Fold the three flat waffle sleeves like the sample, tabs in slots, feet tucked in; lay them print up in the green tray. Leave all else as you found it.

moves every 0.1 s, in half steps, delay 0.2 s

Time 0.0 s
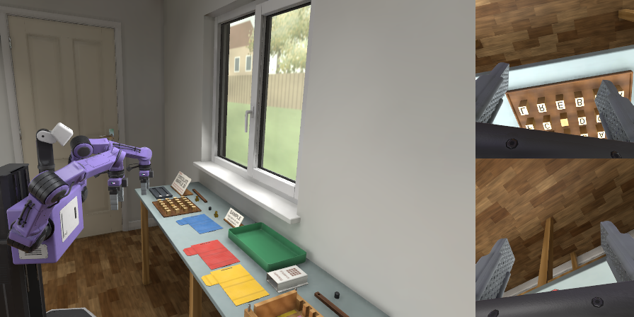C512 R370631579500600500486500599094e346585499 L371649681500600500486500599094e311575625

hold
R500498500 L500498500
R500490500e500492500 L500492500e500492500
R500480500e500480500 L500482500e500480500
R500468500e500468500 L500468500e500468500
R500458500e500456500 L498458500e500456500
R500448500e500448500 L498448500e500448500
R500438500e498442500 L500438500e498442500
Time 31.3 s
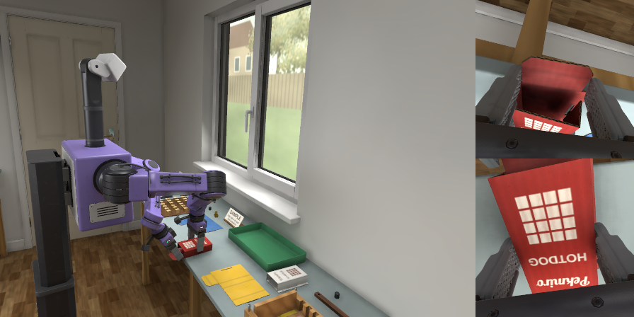C512 R458676577498600503442497581077e481578507 L440680564540586530441499581069e393601621

R500528500496500497500
R500530498495500495500
R500526498495502495500
hold
hold
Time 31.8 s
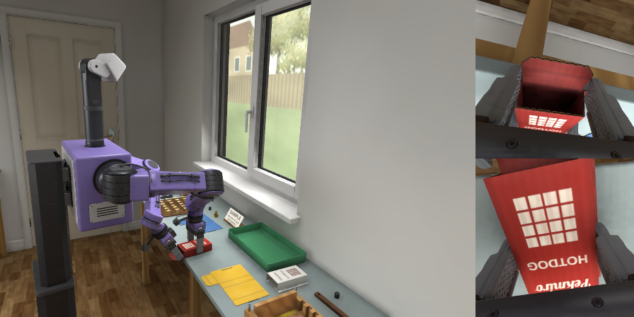C512 R458679577502600498442502581078e479579510 L440679563541586530441499581070e393601621

R500514498
R501510496
R501506496498500502508e503508494
R503504496
R502500498
hold
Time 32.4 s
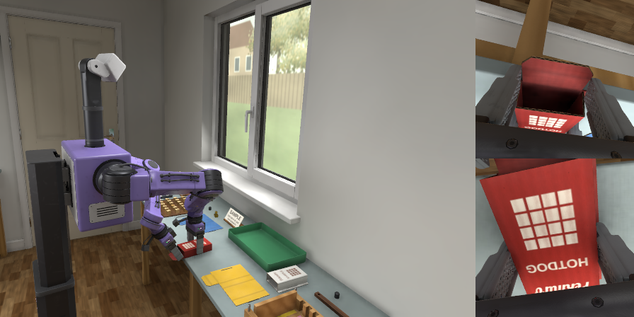C512 R458680577502600497442503581086e479580510 L440679563541586530442500581070e394601621

hold
hold
hold
L500500500500500500511
hold
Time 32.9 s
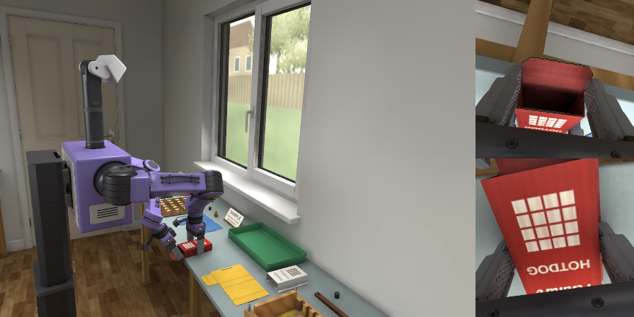C512 R459680577502600497442504581086e479580510 L440679563541586530442500581069e394601621

hold
hold
R502500502 L498498500500498498500
R515498510504500501500 L493490495497490491500
R531496519508502503500 L484482489495480481500
R542494527 L471476479494470473500
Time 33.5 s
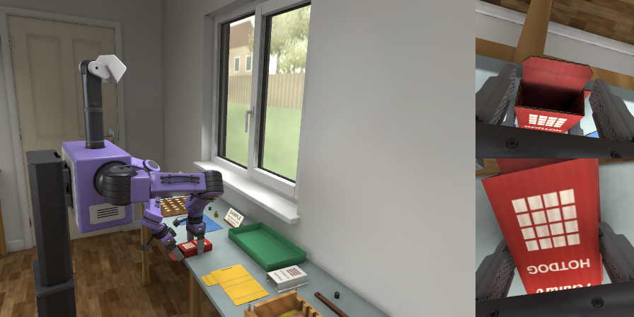C512 R459680577502600497442504581086e479580510 L440679563541586530441500580080e394601621

R544496529 L462476472491462468500
R531498521 L468484475477442464500
R518498513 L478492484460422459460e473548492
Re501508496 L491498494444404457460
R502500502500500500489 L496500499437398453460
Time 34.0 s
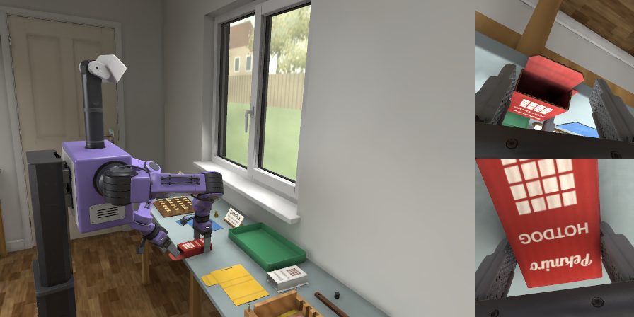C512 R466679581500600500443500582086e479581510 L434675559549580535422523558076e395604618

L500500502437396453477
L500500500439400454500
L493510495452418456500e452554486
L485520492468438458500
L489528494482456461500
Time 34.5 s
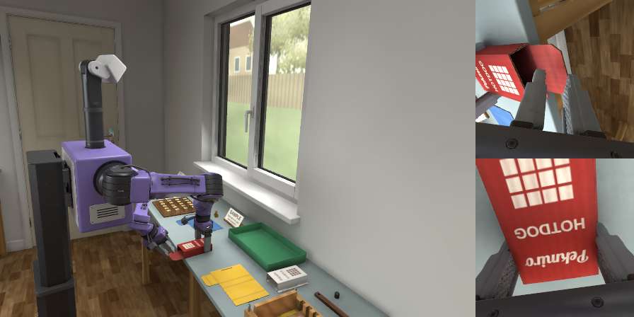C512 R466679582500600500443500582077e479582510 L434675559550579535420558482022e383617619

L500530500488466462500
L515524508492478472500
L522514516
L524502516
L522494516
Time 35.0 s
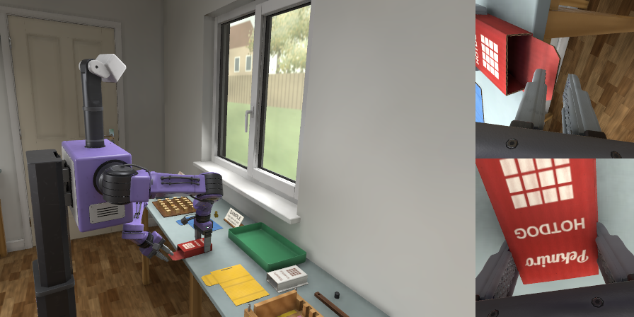C512 R466679582500600500443500582077e479582510 L434680559558571541442571460022e379623615

hold
hold
hold
hold
L502500502500500500478
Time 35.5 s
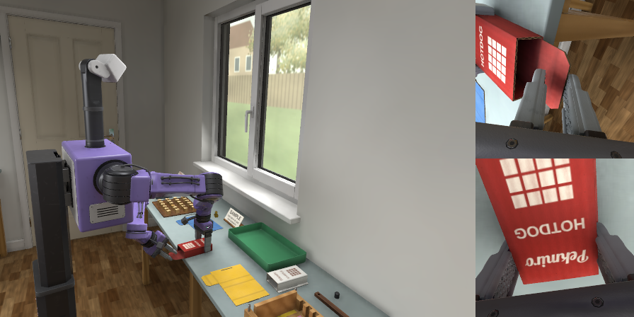C512 R466679582501600500443500582077e479582510 L437679561558571541442571459022e379622616

hold
hold
hold
L500502502500498502500
L502502502492498511500
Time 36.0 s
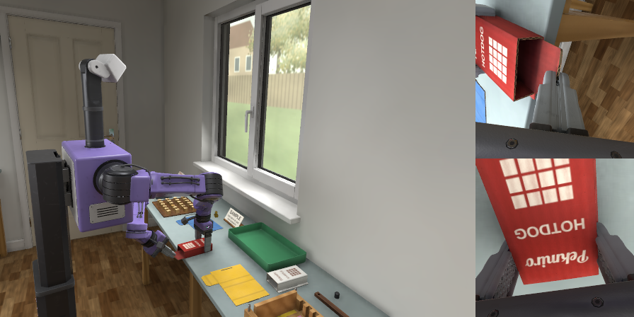C512 R466679582501600500443500582077e479582510 L437679561558571540442571460001e379622616

L502504502484498524500
L502504502476498535500e477504515
L503504505473498540500
L503506505471498542500
L503506505471498540500
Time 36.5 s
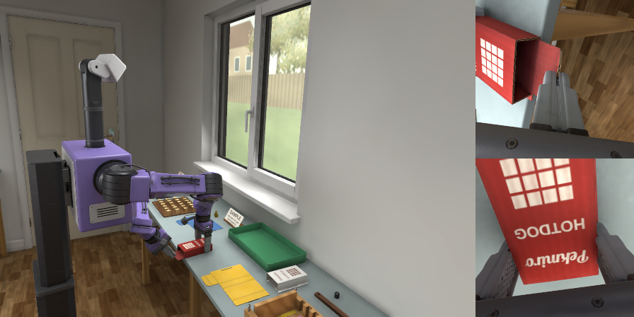C512 R466679582501600500442500582077e479582510 L437680561547582533433557453001e377622618

L503506505471498540500
L503506505471498540500
L503506505471498540500
L503506505474498538500e501504496
L502504502481498527500
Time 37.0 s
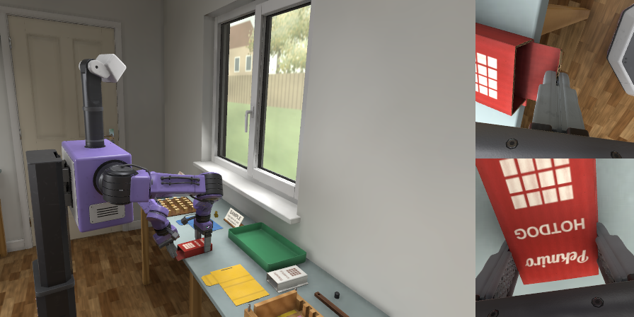C512 R466679582501600500443500582077e479582510 L438680561521597515421526445001e375622620

L502502502489498516519
hold
hold
hold
L498498500502500498500
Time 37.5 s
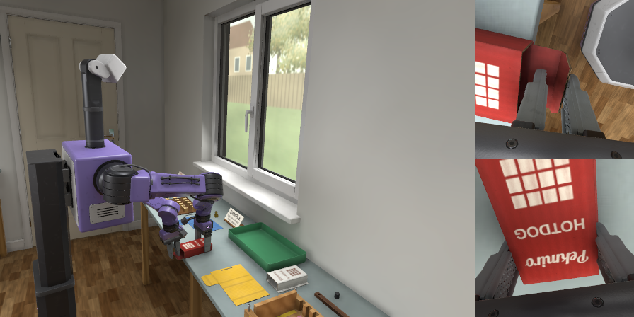C512 R466679582501600500443500582077e479582510 L438681562509599507419511443021e375622619

L491490494508500487500
L482480487518500475500
L475478482524500463500
L473480479529500460500
L475490482529500458500e511498494
L477500482529500460500
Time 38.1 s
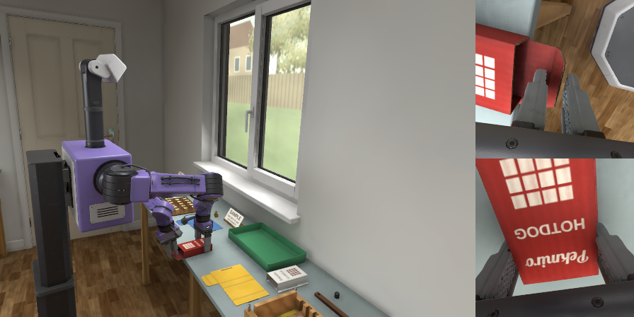C512 R466679582501600500443500582077e479582510 L435678560522596516421527444020e376621620

L480508485529500458500
L486514488529500458500
L493518493529500458500
L498518500529500460500
L502514502521500471500
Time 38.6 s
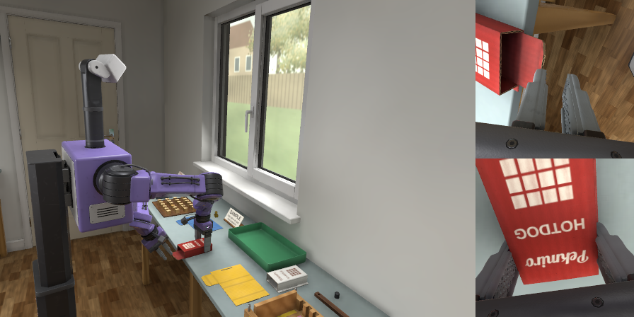C512 R466679582501600500443500582077e479582510 L431679557547582534434558453020e380621617

hold
hold
hold
hold
L508502503508502489500e501504492
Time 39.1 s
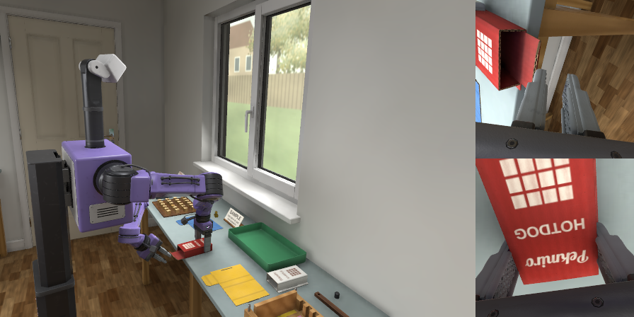C512 R466679582501600500443500582077e479582510 L431681557559569542444573460020e383621614

L513506508516502476500
L518504513524502467500
L520498513526502462500
L524490516527500460500
L525486518526500462500
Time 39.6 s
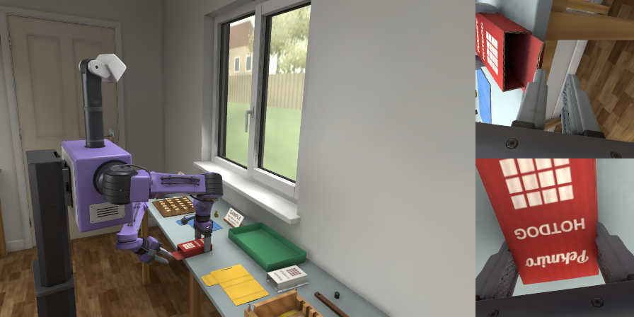C512 R466679582501600500443500582077e479582510 L433681559568555548455583468020e386622610

L525486518519500473500
L523488518
L520494515505500493500
L516498513505500495500
hold
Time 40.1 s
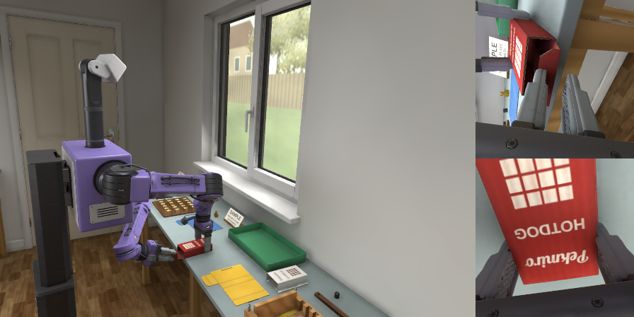C512 R466679582501600500443500582077e479582510 L438679562577536553470593479020e390620607

hold
hold
hold
L502500500500500500492
hold
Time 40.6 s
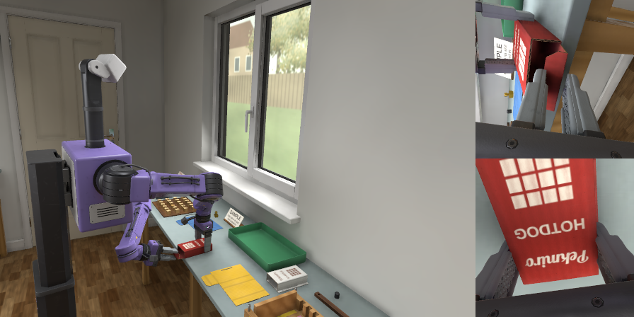C512 R466679582501600500443500582077e479582510 L439679563577534554472594481020e390620606

hold
hold
L504496503497500504500
L509486508495500507500
L516482513492500515500
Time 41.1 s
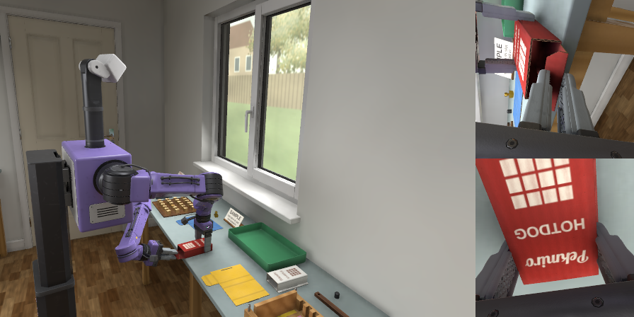C512 R466679582501600500443500582077e479582510 L439679562577534554472594481013e390620606

L520486515486498522500e481488542
L520492513487500516500e483494532
L518492513498500500500
L513490510508500487500
L509486506510500485500
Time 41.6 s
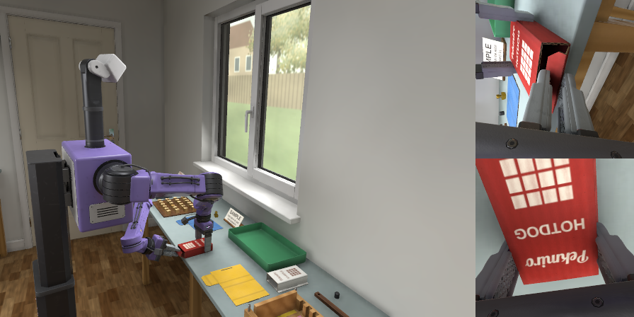C512 R467679582501600500443500582077e479582510 L442676564574544551464590475013e389618612

L507486505508498489503
L509486506505500493500
L511488508505500495500
L513492510
L511496508
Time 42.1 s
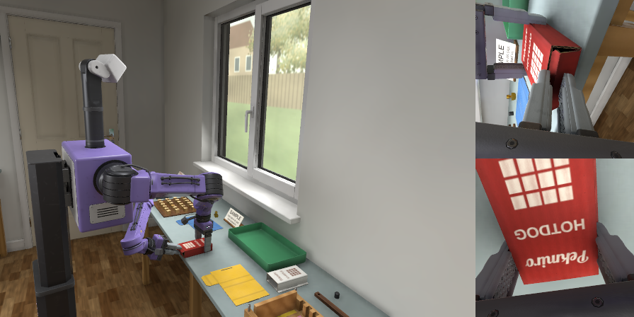C512 R466679582500600500443500582077e479582510 L443674565577536553471593480013e391617610

hold
L502500502
L496500497
L489498492
L482498487
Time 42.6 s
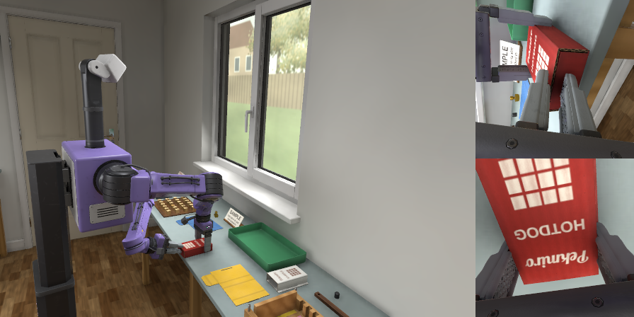C512 R466679582501600500443500582077e479582510 L444673566577535554471594481016e391616611

L480498485
hold
L493500495
hold
hold
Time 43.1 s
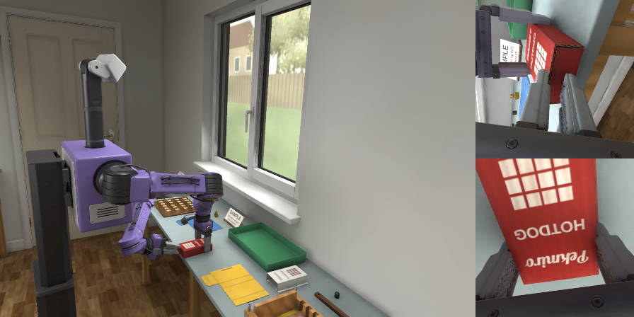C512 R466679582501600500443500582077e479582510 L441673564577535554471594481016e392616609

hold
R500502500500500500509 L472498510502510511500
L446498524507520521500
R500500500 L422496554511530530500e457460590
R498498500500500498500 L416496584513532532500e439442612
R489498492508500489500 L424496609515534533500e419422627
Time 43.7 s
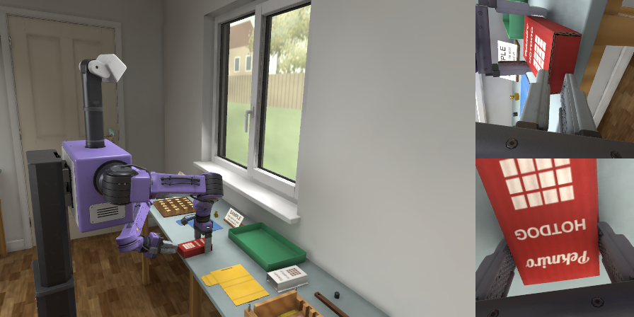C512 R466679582501600500443500582086e479582510 L435673567578540548462591486016e390614616

R476496484516500478500 L436496623515534535500
R467496476521500469500 L448496631515534535500
R460494471524500463500 L460494635513532534500
R458492471526500464500e499470506 L470494637513532534500
R458492471526498464500e497484508 L481492633513532534500
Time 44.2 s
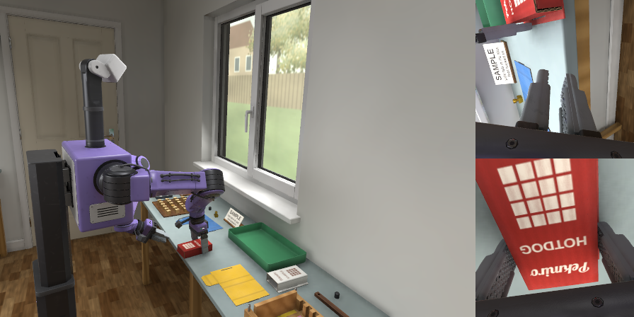C512 R462679579515598510443501582086e480577509 L423672591577554535441580507016e372594640

R458492471526498464500 L487494615512532536500e398378540
R462490474526500462500 L495492594512534536500
R467492476528500462500 L497494579512534536500
R474490484526500464500 L500492573513534534500
R483492491520500475500 L503492571513534534500
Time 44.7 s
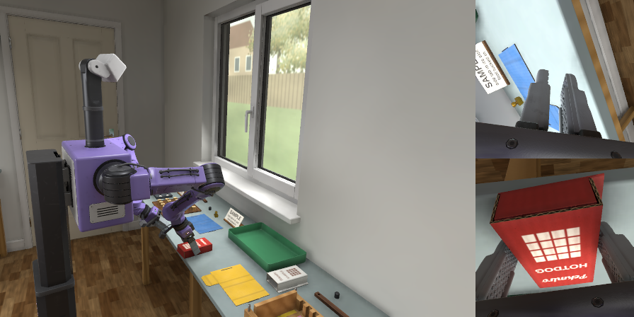C512 R454677573539588526442501582086e478575512 L420671613569569524428563528016e353570648

R492494497510500485489 L506492574513534534500
L509490572513534534500
R502496498 L511488573513532534500
R506478499500502500500 L513486571512532536500
R518456501 L515484573514532537540
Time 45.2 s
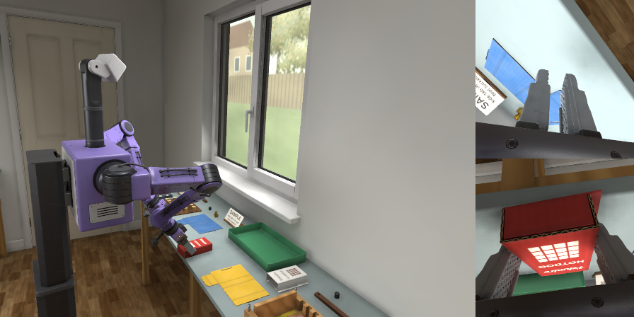C512 R452676572549581534442501582077e476577515 L421669628556581515425542550016e356552645

R544436505500504500500 L519482572514534537540
R574428508 L521480570515534535540
R601430512500504500500e531440434 L524478567513534534539
R621438514e530450426 L526476563513534534500
R633450515500504500500 L524480552513532534500
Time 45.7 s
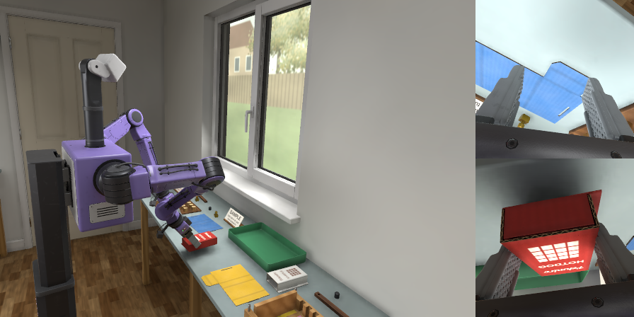C512 R462665573549581533444501583077e480567509 L424666642538592513431519570093e373537632

R639458516500504500500 L518482541513532532500
R641466517500504500500 L510488524510522524500
R643472517502504500500 L504494513
R645480517502504500500e510496465
R645486517500504500500e508506477 L500500502502502502500
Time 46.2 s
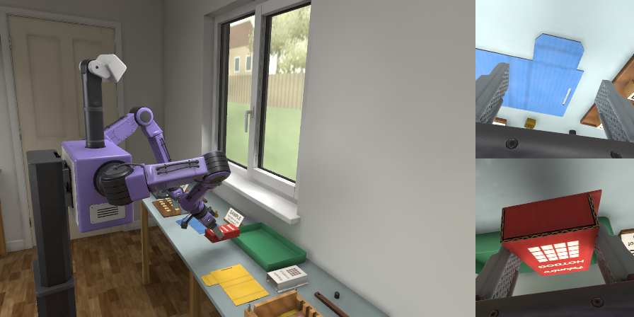C512 R489657576550581531446500584077e484561497 L428663650523596514443501582094e388534619

R645492517500504500500e506514489
R643498517e505520497 L500500500
R635508516500504498500e503532507
R621516514e500534512
R595528511500504498500
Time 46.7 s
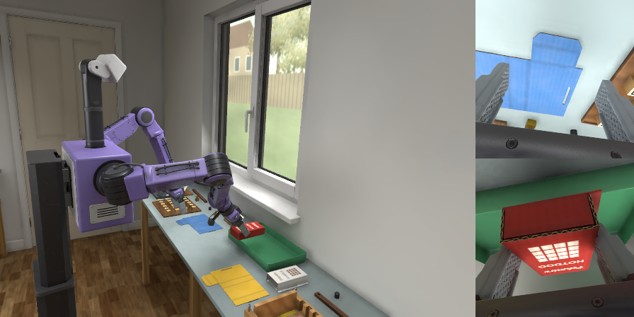C512 R517655580550581530448500586077e485563494 L428663650522597515444500583094e388534618

R570532507
R540526504
hold
R504506501
hold
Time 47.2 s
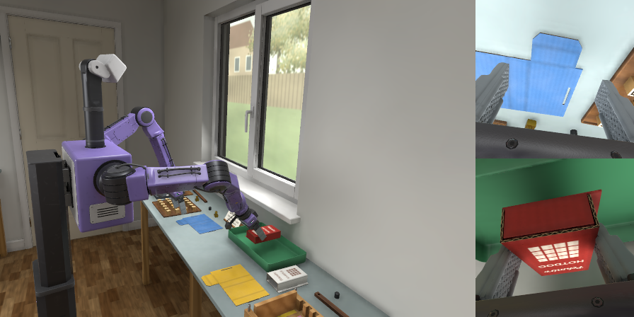C512 R531660581551581529450500587077e485569498 L428663650522597515444500583094e388534618

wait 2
R500500500
R500504500 L502506500500500498500
R500530500500502500500 L507532505505500493500
R498558500 L513562508511500484500
R498574500 L515582510514500478500
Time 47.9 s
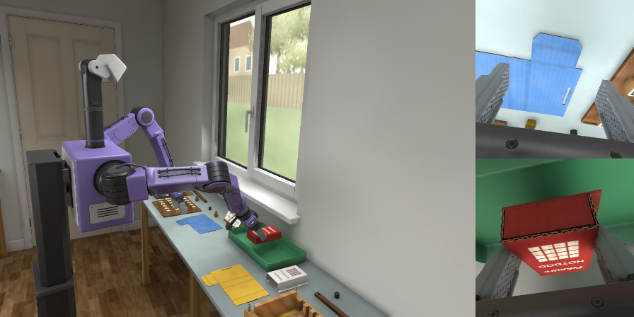C512 R531661581552580529450500587077e485570498 L428664650523596515444500583094e388535619

R498570502500502500500 L515584510516500474500
R500552500 L511568508518500475500
R500532500 L507550505518500475500
R500516498 L506528501513500480500
hold
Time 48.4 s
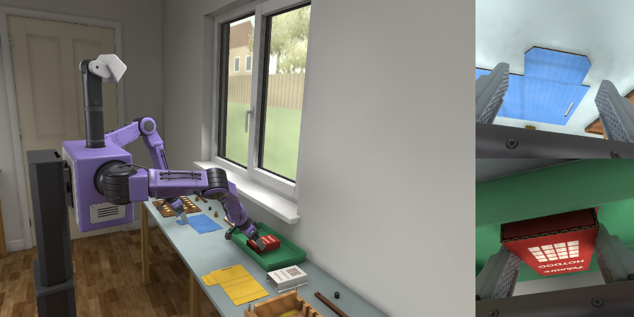C512 R531674582552581528451501587077e483578502 L431678652537590525444500583094e386549630

hold
hold
hold
R500500500500500500506 L502504502500500500472
R500500500
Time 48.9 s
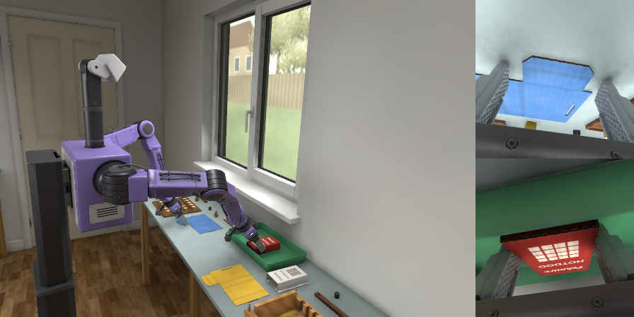C512 R531675581552581529451500587077e483578503 L431680652542587528444500583094e384552633

hold
hold
R500498500 L502502500
R496480497e506488487 L502492500
R489458492502498502500e513470472 L500482498
R477434482506494513500e519448444 L501468482e497482495
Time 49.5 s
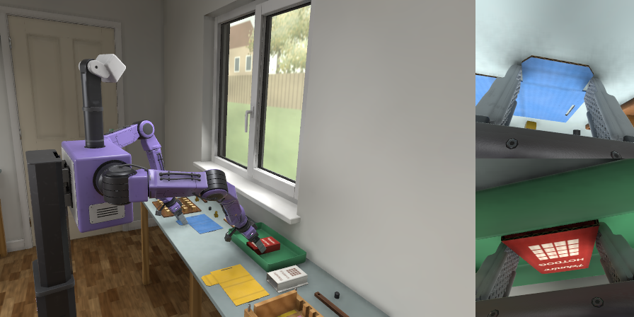C512 R531674581552580529451500587083e483578502 L431680652542587528444500583069e384552633

R465418468510490526500e523436419 L498460459e505458479
R451414454514486537500e523434394 L500462425
R443420442515484543500e518446377 L506466400
R436434431517484545500e511462370 L509474380
R432448422517484545460e502482361 L513480372500498500500
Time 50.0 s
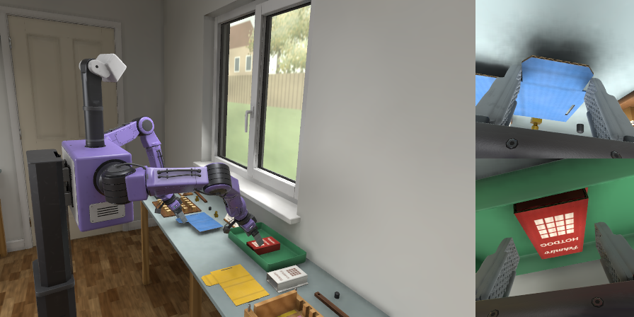C512 R525661576540585535447490584083e487567486 L431674645542587528444500583069e386545628

R427464415517484543460e494500361 L513486370
R426476409517482543470e486520362 L513490370
R424490407517482543500e477530367 L513492370
R424500405517482545500e471542378 L513494370
R426512405517482545500e466548387 L515496371498498500500
